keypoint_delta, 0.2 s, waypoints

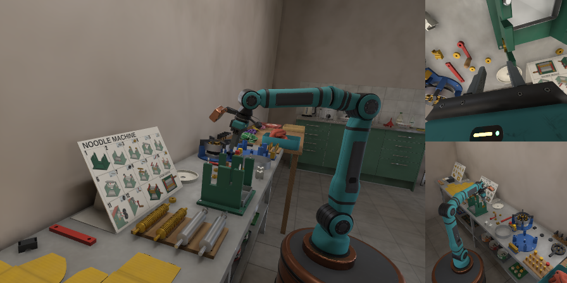R 120 251 1111, -20 98 8, -39 0 -92, 46. Base. Camera 455, 2 21 98, 100 -8 0

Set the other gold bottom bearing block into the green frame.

R528515571507499506495499501 B500500500
